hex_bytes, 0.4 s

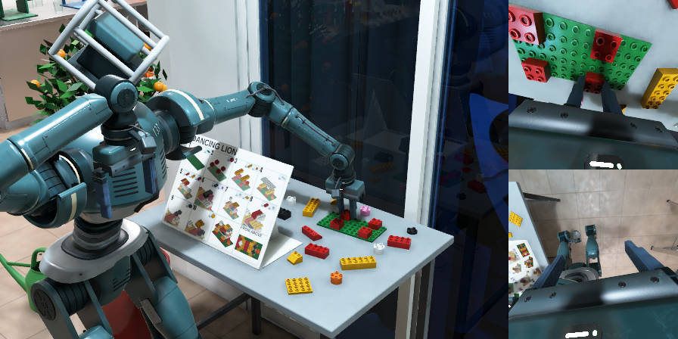R -254 551 1111, 0 100 0, -55 0 -84, 110. L 266 958 1800, 13 98 17, -80 0 60, 30. Base. Camera 988, -1 41 91, 100 3 0

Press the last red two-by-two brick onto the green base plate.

80080080080080080000081F8008A7800800800FFF800800800
